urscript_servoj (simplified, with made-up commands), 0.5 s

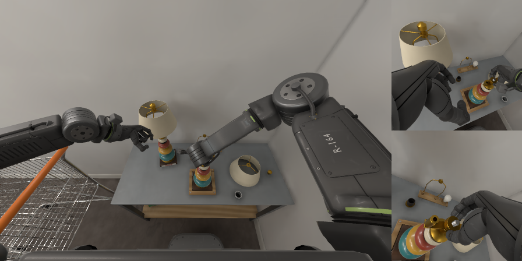R joints 100 9 -131 113 -126 76 -39, 453 -38 314, 0 0 -100, 91 -41 0, 25, tips 10 20 104, 20 58 105, 5 58 106, -8 34 54, -18 33 49. L joints 95 78 -100 132 88 -45 71, 411 163 472, -25 -64 -72, -95 3 31, 23, tips 13 -15 91, 14 -64 91, 5 -37 63, -8 -33 55, -18 -33 50. Torso joints 926. Base. Head 0 48. Camera 133 2 854, 67 0 -74, 0 -100 0
right: servoj([1.7444, 0.1543, -2.2792, 1.9656, -2.2010, 1.3337, -0.6824])
right: rq_move(174)
right: set_thumb([0.010, 0.020, 0.104])
right: set_index([0.020, 0.058, 0.105])
right: set_middle([0.005, 0.058, 0.106])
right: set_ring([-0.008, 0.034, 0.054])
right: set_little([-0.018, 0.033, 0.049])
left: servoj([1.6522, 1.3559, -1.7447, 2.2969, 1.5371, -0.7863, 1.2450])
left: rq_move(181)
left: set_thumb([0.013, -0.015, 0.091])
left: set_index([0.014, -0.064, 0.091])
left: set_middle([0.005, -0.037, 0.063])
left: set_ring([-0.008, -0.033, 0.055])
left: set_little([-0.018, -0.033, 0.050])
set_torso([0.926])
set_base([0.000, 0.000, 0.0000])
set_head([0.0009, 0.8360])

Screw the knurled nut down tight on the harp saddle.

right: servoj([1.7080, 0.4751, -2.2852, 2.0637, -2.6324, 0.8172, -1.4687])
right: rq_move(173)
right: set_thumb([0.012, 0.021, 0.104])
right: set_index([0.020, 0.057, 0.105])
right: set_middle([0.005, 0.057, 0.106])
right: set_ring([-0.008, 0.034, 0.055])
left: servoj([1.6481, 1.3577, -1.7478, 2.2952, 1.5350, -0.7805, 1.2405])
left: rq_move(180)
left: set_little([-0.018, -0.033, 0.049])
set_torso([0.928])
set_base([0.000, 0.000, -0.0001])
